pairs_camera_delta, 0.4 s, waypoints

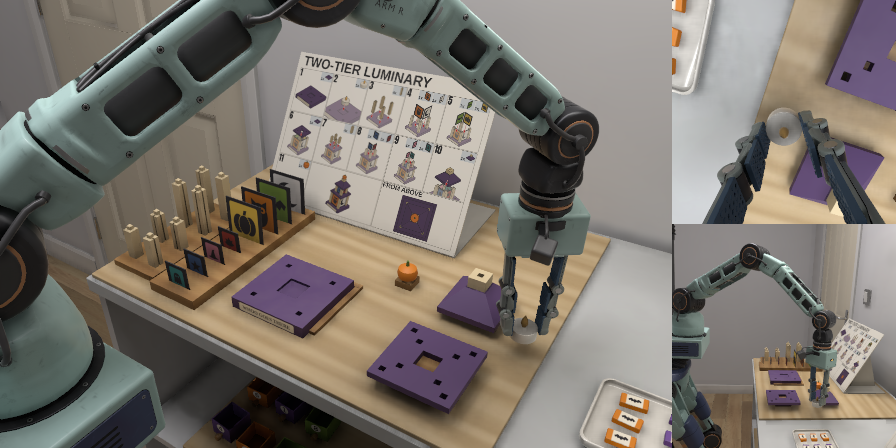R 260 129 871, 3 85 53, -100 3 1, 35. Base. Camera 1447, -3 -85 -53

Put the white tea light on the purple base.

position x=-66 y=-51 z=+0 rotation rx=+0.1 ry=+5.8 rz=+3.6 grip=-9 | base forward=+0 left=+0 turn_left=+0.0
